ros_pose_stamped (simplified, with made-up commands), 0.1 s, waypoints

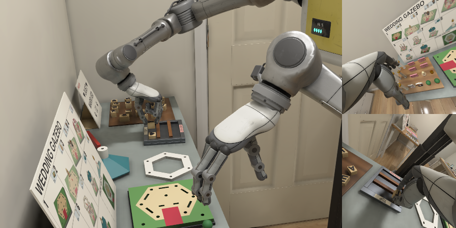R 462 -430 68, -1 0 -100, -93 37 1, 9, tips 16 33 134, 16 68 135, 7 48 67, -11 46 60. L 552 199 218, 0 0 -100, -100 0 0, 104, tips 9 10 133, 25 -112 135, 6 -113 135, -11 -113 131. Base. Camera 866 688 596, -36 -84 -39, -91 41 -5
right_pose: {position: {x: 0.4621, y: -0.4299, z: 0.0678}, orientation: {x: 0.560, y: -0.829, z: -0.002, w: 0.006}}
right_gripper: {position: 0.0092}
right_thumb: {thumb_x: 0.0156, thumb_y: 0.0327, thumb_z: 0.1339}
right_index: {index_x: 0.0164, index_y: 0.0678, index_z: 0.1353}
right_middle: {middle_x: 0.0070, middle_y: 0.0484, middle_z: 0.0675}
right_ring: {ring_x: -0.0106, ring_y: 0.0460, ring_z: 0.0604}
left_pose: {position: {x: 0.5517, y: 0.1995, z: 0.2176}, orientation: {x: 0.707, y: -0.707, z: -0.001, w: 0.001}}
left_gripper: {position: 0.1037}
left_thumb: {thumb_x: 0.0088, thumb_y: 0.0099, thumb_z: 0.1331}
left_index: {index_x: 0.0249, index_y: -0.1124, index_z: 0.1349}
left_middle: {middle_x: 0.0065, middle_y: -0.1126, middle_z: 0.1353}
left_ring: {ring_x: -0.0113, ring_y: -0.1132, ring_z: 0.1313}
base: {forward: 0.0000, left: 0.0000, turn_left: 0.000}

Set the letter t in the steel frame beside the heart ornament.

right_pose: {position: {x: 0.4624, y: -0.4302, z: 0.0660}, orientation: {x: 0.555, y: -0.832, z: 0.001, w: 0.004}}
right_gripper: {position: 0.0000}
right_thumb: {thumb_x: 0.0164, thumb_y: 0.0436, thumb_z: 0.1314}
right_index: {index_x: 0.0187, index_y: 0.0568, index_z: 0.1323}
right_middle: {middle_x: 0.0069, middle_y: 0.0479, middle_z: 0.0678}
right_ring: {ring_x: -0.0106, ring_y: 0.0452, ring_z: 0.0611}
left_pose: {position: {x: 0.5519, y: 0.1995, z: 0.2177}, orientation: {x: 0.707, y: -0.707, z: 0.000, w: 0.001}}
